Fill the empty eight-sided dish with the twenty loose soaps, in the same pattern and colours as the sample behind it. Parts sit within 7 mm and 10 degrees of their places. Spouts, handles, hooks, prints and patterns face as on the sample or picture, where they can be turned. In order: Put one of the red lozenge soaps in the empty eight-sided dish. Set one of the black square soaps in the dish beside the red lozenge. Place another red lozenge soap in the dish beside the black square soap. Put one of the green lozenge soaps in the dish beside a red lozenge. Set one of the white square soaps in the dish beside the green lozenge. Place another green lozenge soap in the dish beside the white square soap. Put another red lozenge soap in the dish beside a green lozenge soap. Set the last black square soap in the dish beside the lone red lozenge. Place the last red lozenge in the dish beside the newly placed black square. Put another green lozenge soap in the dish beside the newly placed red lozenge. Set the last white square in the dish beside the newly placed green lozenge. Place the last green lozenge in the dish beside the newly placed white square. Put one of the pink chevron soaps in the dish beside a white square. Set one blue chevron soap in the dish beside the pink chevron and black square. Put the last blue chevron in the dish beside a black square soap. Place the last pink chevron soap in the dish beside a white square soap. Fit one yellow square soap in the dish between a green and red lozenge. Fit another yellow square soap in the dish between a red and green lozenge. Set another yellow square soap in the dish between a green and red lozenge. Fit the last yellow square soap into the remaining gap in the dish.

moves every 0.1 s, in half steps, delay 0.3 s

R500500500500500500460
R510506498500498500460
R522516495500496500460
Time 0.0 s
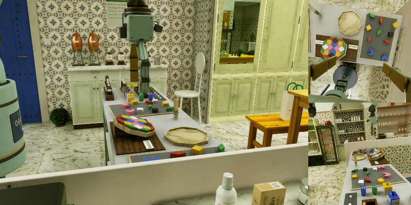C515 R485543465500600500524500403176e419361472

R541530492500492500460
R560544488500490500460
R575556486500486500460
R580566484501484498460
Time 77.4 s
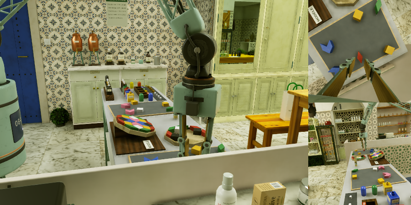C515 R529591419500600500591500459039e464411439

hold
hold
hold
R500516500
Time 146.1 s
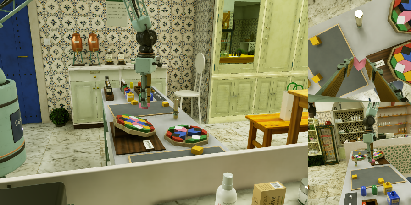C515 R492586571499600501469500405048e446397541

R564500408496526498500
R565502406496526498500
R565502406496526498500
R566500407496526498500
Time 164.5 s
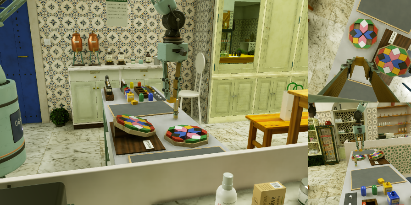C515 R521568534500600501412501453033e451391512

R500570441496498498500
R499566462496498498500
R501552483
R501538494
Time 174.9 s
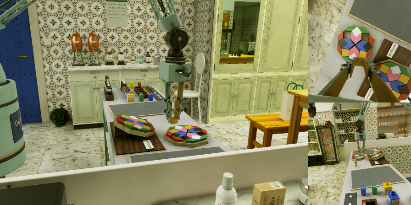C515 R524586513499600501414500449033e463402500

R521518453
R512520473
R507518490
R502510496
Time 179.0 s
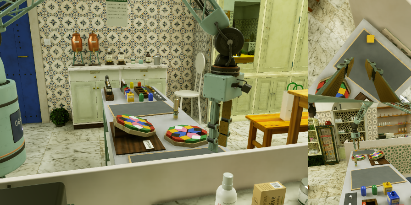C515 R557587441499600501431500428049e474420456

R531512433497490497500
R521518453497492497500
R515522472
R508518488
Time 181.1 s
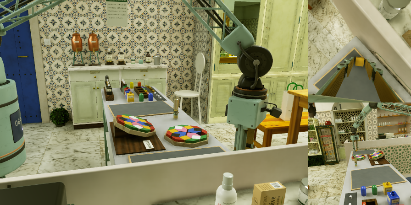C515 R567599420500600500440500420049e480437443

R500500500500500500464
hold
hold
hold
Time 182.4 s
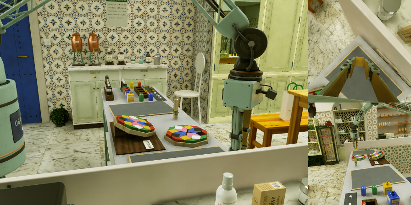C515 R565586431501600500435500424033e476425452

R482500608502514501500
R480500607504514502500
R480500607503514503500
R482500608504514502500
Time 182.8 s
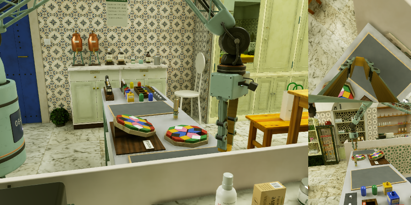C515 R561586455501600499428500431033e475419467

R482500608502514501500
R482500608502512501500
R481500605502512501500
R482506593502512501500
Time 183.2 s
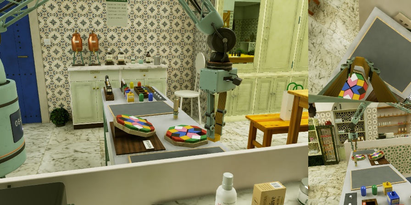C515 R557586477500600499421500439033e474416481

R487512577502510501500
R492518551504506502500
R496520529504504502500
R499516513
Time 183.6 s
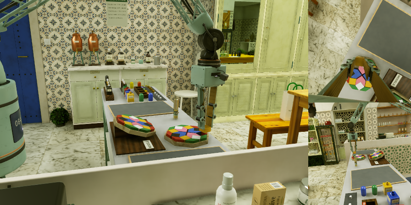C515 R553587498501600498415500447033e473416494

R500510504
R500504500
R500502500
hold
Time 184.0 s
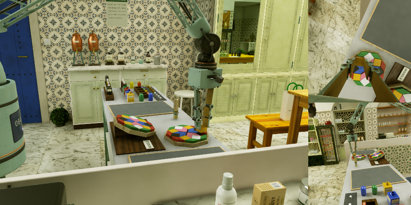C515 R552591504499600500414499449033e475418496

hold
R500510500
R500520500
R500524500
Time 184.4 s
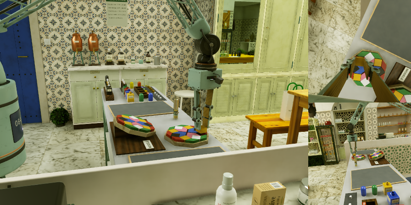C515 R552591504500600500414500449033e475418496

R500520500
R500516500
R500514500
R500508500
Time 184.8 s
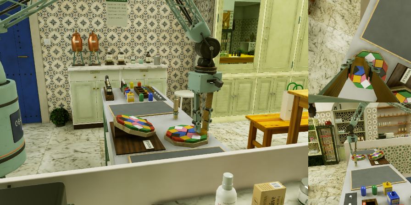C515 R552595504499600500414500449033e476421496

R500504500501502498510
R500502500500502500505
R500502500500500500500
hold
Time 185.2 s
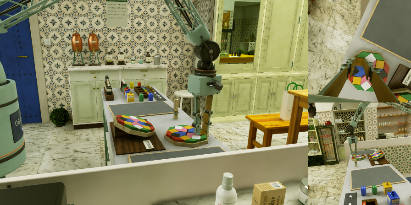C515 R552597504500600500414500449033e477422496

hold
hold
hold
hold
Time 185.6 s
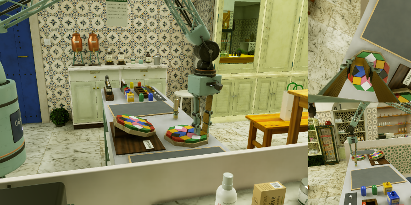C515 R552597504500600500414500449039e477422496

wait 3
R500484500
R500466500
R500444500
R500438500500500500540
R499434497499500502540
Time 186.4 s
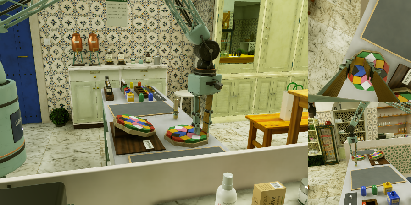C515 R552594504500600500414500449039e476420496

R497432497499500502540
R495434496499500502540
R493436492499500502540
R489454486499500502530
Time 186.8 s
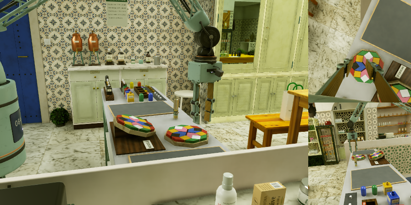C515 R552580504501600500414500449066e470411495

R483476479
R486492483
R492498490
R495502496
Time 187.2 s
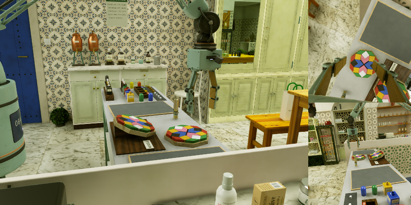C515 R549570501500600500414500449110e465403494

R499502497
R500500500500500500500
R500500500
hold
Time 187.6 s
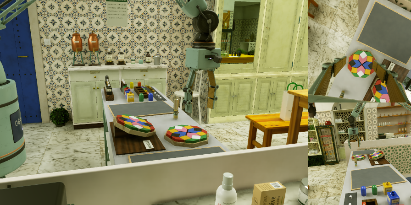C515 R548570500500600500414500449110e465403493

hold
hold
hold
hold
hold
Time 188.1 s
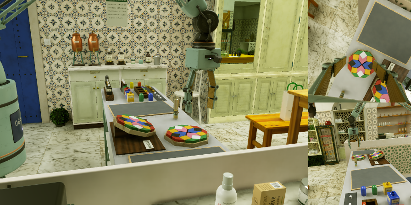C515 R548570500500600500414500449110e465402493

hold
hold
hold
hold
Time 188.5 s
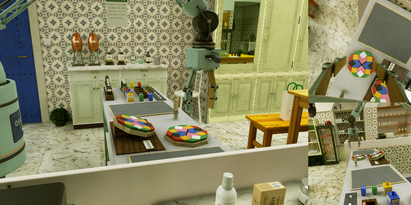C515 R548570500500600500414500449110e465402493

done
